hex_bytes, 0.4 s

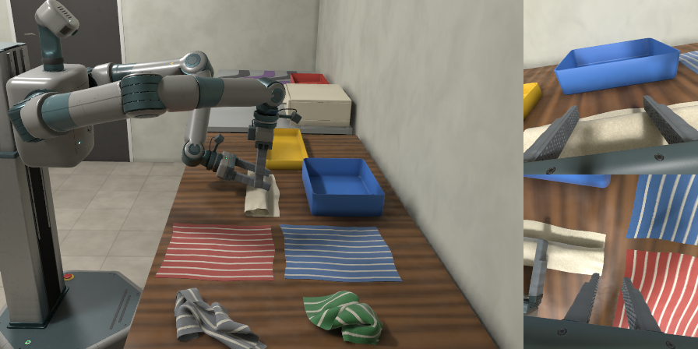R 4 548 1317, -9 100 0, 0 0 -100, 40. L 31 632 1532, 95 32 0, 0 0 -100, 110. Base. Camera 676, 1 37 93, 100 -2 0

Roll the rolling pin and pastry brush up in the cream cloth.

800800800800800800B0581C7FC88E806804805238800800800
